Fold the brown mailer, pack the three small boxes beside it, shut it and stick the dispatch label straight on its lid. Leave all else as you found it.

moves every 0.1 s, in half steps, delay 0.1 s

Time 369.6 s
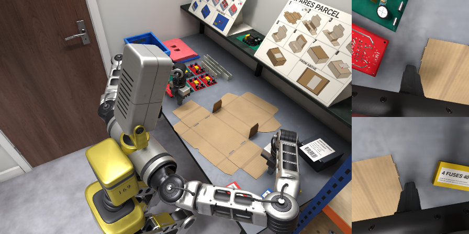C546 R591719379500600500565500424000e564658313 L499719487500600500565500424000e428662499

R487500516 L513500482
R490500512 L510500486
R496498506 L504498494
R494486507 L504486494
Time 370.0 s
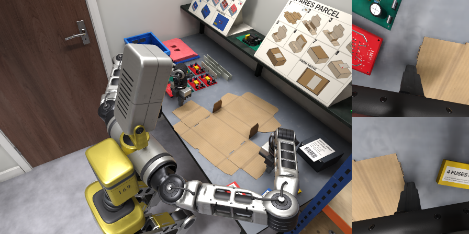C546 R590719381500600499565499424000e564658314 L500719485499600500565501424000e430661499

R495472508503498501500 L506474493
R492466512 L509466490
R489466515 L512466487e509482496
R485468516 L515466484e511480496
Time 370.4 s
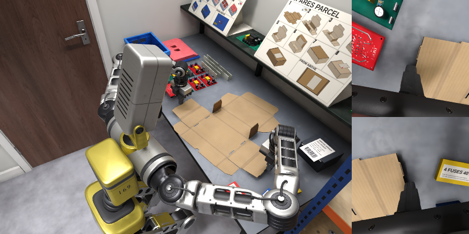C546 R589715382501600499565499424000e564656314 L500715484499600501565501424000e430660499

R484470519 L516470481e513482495
R481474524 L519476478
R478480527 L523480475
R476486528 L524486472
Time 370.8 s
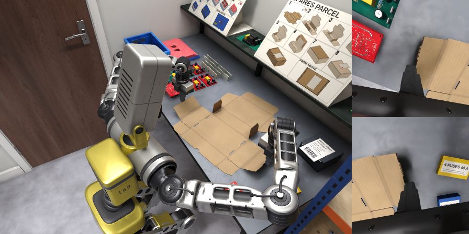C546 R587708384501600499565499424000e564654316 L503708482499600501565501424000e433656498

R475492531 L526492471
R475498531 L527498471
R475502531 L527502471
R476506528 L526506471
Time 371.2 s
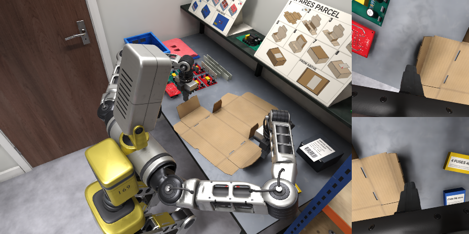C546 R582703389501600500565499424000e564651320 L507704477500600501566501424000e438653496

R479510525 L521502477
R487512518 L512498487
L504500494
hold
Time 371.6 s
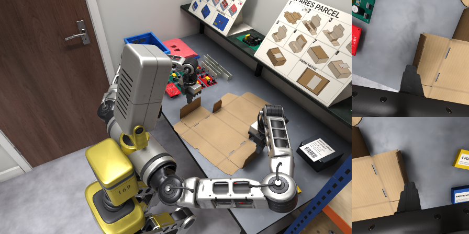C546 R578702394500600500565500424000e564650323 L511704472500600500565500424000e443653495

hold
hold
R512518487 L492506512
R524524474 L479510525
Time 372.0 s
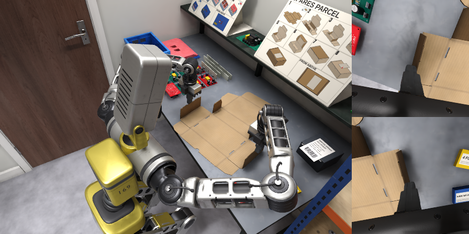C546 R578702394500600501565500424000e564650323 L511704472500600500565500424000e443653495

R530532467e500514477 L474516533
R530538465e498512477 L473522536
R532536465 L471526536
R532524465 L470526535
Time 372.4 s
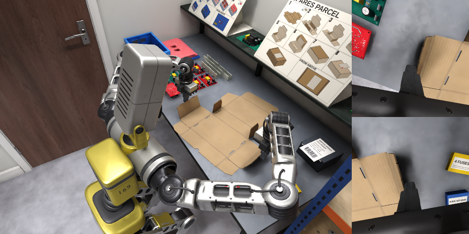C546 R584707388500600500565500424000e564653319 L506707478500600500565500424000e436656497

R532520465 L470522535e463508505
R524516461 L466516530
R489510448 L447506496
R451504433 L428504461
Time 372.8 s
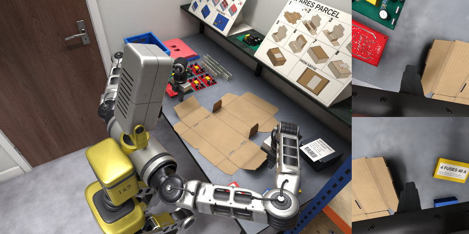C546 R590711380500600500565500424000e563656313 L499712485500600500565500424000e428658498

R428498433 L424500439
R418498447 L435500428
R416502476 L462502422
R419506507 L493506419e530480500
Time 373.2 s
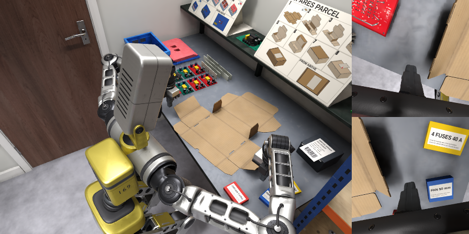C546 R576712367500600501565500424000e557661297 L484712474500600500565500424000e416661498

R431512545e516480530 L534510425
R446516567e528466564 L560516437
R466530553 L549530458
R482538526 L524540478
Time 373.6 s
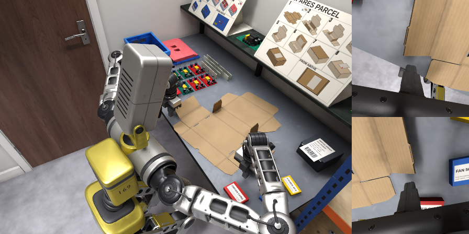C546 R562714374501600500565500424000e559658302 L489714458500600500565501424000e429656498

R493528509 L508528493
hold
hold
hold
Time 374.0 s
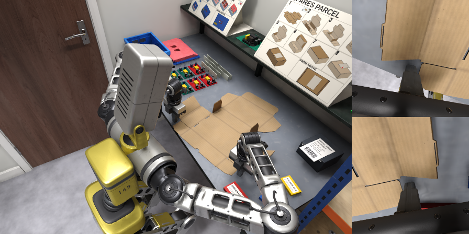C546 R559719378500600500565500424000e561658306 L492720455500600500565500424000e434657498

R493498509 L509500490
R487498516 L515500484
L510500488
R497498503 L502496495
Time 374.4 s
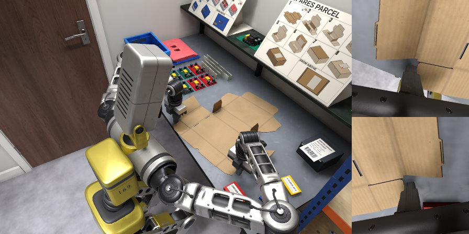C546 R558719380500600500565500424000e561657308 L494720454500600500565500424000e437657498

R497486503 L504486494
R496474506 L506474493
R493466509 L508466493
R490466512 L509464490
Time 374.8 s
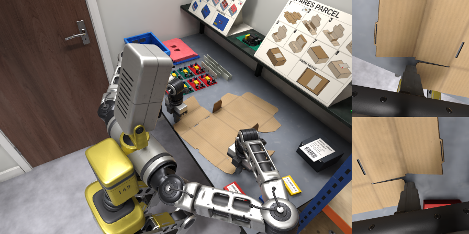C546 R558716380501600500565499424000e561656308 L494717453499600501565501424000e438656497

R489468515 L512466487
R485470516 L515470484
R485474518 L517474483
R485478518 L516478481
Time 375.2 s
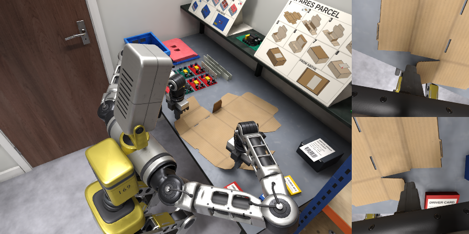C546 R556709382501600500565499424000e561653310 L496709451499600501565501424000e440652496

R482484522e501480519 L518482480
R479488525 L521488477
R474496529 L526496471
R472504534 L529502468e539486483
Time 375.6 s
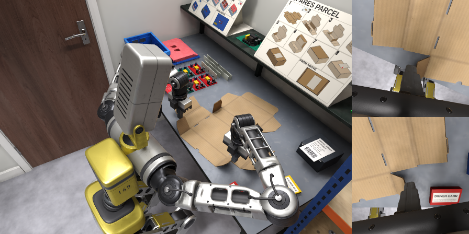C546 R552704386501600500565499424000e562649314 L499705447499600500565501424000e445649494

R467514538 L530506465
R466526540 L534512464
R471528536 L532518467
R471522532 L527522469
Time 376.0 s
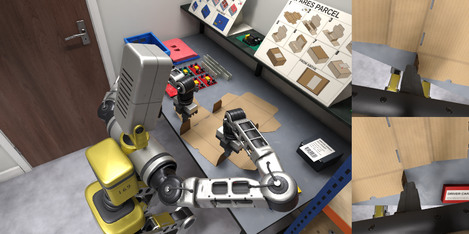C546 R546706393500600500565500424000e563647323 L506706440499600500565500424000e454647490

R474526529e502494540 L524528472
R479528525 L521530475
R484528519500500500500 L516530481
R489530515 L512530487
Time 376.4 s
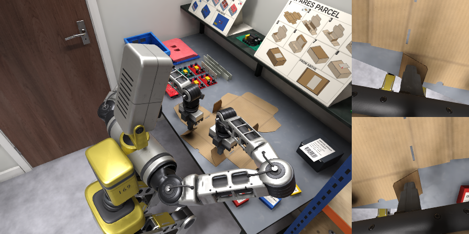C546 R541711400500600500565500424000e564646332 L511712434500600500565500424000e463649486

R493528509 L507528491
R496524506 L504524494
R498516501 L501514497
R500506500
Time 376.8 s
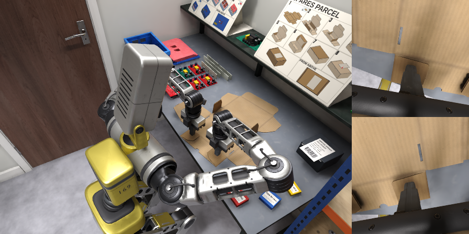C546 R539717402500600500565500424000e565648336 L513717431500600500565500424000e466652485

hold
hold
R503490497 L499490503
R506476493 L496476506
R510466488 L490466512e479480506
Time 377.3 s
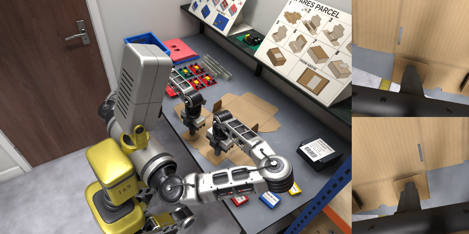C546 R539716401500600500565500424000e565648336 L513716432500600500565500424000e466652485

R515464482 L483466517e471478509
R521468475 L479470523
R526476471 L474474529
R530486465 L471484536
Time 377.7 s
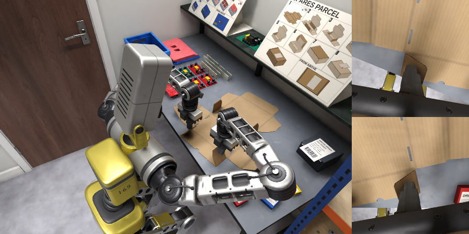C546 R543709397500600500565500424000e564646329 L509709436500600500565500424000e460648487

R539492466e495508453 L462494536
R559494493501500502500e498506477 L442502511498500505500
R574492528503500503500e504506509 L424506479493500509500
R559504561506500504500e509502546 L427508453490500512500
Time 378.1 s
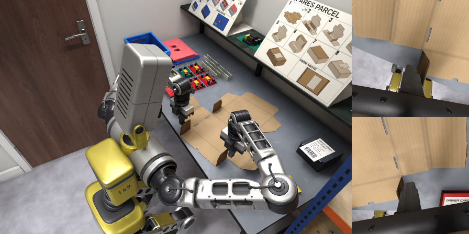C546 R553707394499600501565502424000e563648321 L499708440498600498565500424000e450649492

R525516585506500504500e511504570 L444510442489500515500
R491524597507500506500e511506586 L487508447492500512500
R468526602509500507500e505508588 L523504459494500507500
R455528602511500507500e499508588 L526502478
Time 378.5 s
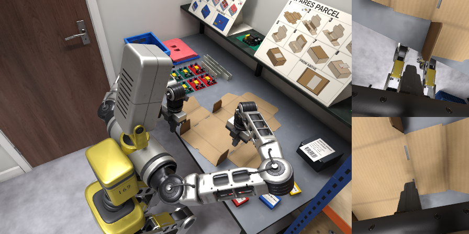C546 R557710412494600505565508424000e565649334 L491710429490599492565500424000e452649491

R455526596508500505500 L510502492
R469516561506500504500 L502500499
R488506524
hold
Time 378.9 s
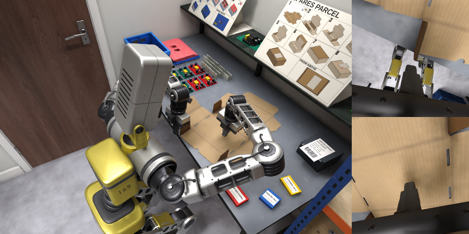C546 R550714427491599510565514425000e564651350 L493710427489599491565500424000e456649490

hold
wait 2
R499502498
hold
hold
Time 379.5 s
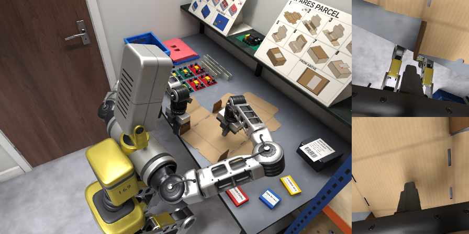C546 R550714427491599510565514425000e565651350 L493710427489599491565500424000e456649490

hold
R500514500 L507498506
R500528500 L512498510
R500534500 L516498513
R498528501 L516498515
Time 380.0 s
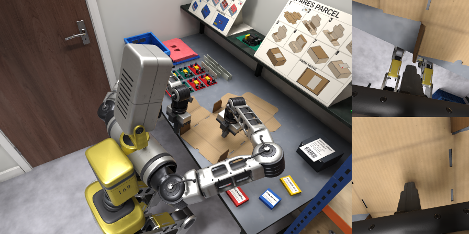C546 R550717427491599510565514425000e565653351 L495709428489599491565500424000e456649490

R497520499 L516490515
L516484513
L518478515
R497520499 L522476518
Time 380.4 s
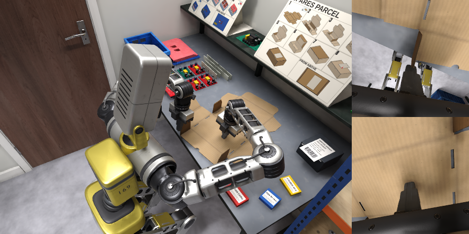C546 R550719427491599511565514425000e565654351 L498707431489599491565500424000e456649490

L528474524
L534476528e500488496
L540482534
L544488537
